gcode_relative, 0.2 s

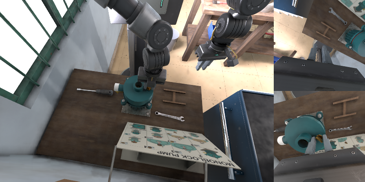R 475 27 213, 0 0 -100, 12 99 0, 25. L 407 258 281, 0 0 -100, 12 -99 0, 18. Base. Camera 770 -37 758, -45 1 -89, -1 100 1

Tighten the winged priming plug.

T1 G91 G1 X0.4 Y0.1 Z0.4
